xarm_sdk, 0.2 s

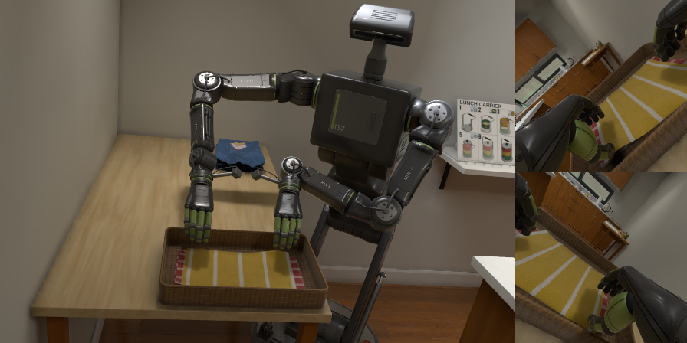R 538 -224 69, 22 16 -96, 77 58 27, 50, tips 15 15 124, 21 80 125, 4 79 125, -13 80 121, -28 82 109. L 417 -53 68, 25 14 -96, -85 -44 -28, 50, tips 15 -14 125, 21 -79 125, 4 -79 125, -13 -80 122, -28 -82 109. Base. Camera 1444 393 722, -82 -43 -38, -51 85 13
right.set_servo_cartesian([538.3, -223.9, 69.3, 164.4, 0.0, 126.9])
right.set_gripper_position(442)
right.move_thumb(15.1, 14.6, 124.3)
right.move_index(21.2, 79.7, 125.3)
right.move_middle(3.7, 79.4, 124.9)
right.move_ring(-12.9, 80.0, 121.2)
right.move_little(-27.8, 82.0, 109.2)
left.set_servo_cartesian([417.3, -52.9, 68.0, -163.6, 0.5, -62.9])
left.set_gripper_position(441)
left.move_thumb(15.0, -14.4, 124.6)
left.move_index(20.7, -79.1, 125.0)
left.move_middle(3.8, -79.3, 125.0)
left.move_ring(-12.8, -79.8, 121.8)
left.move_little(-27.7, -81.6, 109.4)
base.move(0.0, 0.0, 0.0)

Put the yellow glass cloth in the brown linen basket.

right.set_servo_cartesian([538.1, -224.7, 75.4, 163.5, 0.2, 126.9])
right.set_gripper_position(444)
right.move_index(20.9, 80.1, 124.9)
right.move_middle(3.8, 79.6, 124.7)
right.move_ring(-12.6, 79.1, 121.9)
right.move_little(-27.6, 81.2, 109.6)
left.set_servo_cartesian([417.2, -53.3, 74.1, -162.9, 0.4, -63.3])
left.move_thumb(14.7, -13.7, 124.1)
left.move_index(20.7, -79.2, 125.0)
left.move_middle(3.8, -79.5, 124.9)
left.move_ring(-12.9, -79.6, 121.9)
left.move_little(-27.9, -80.8, 109.3)
base.move(0.1, 0.1, 0.0)
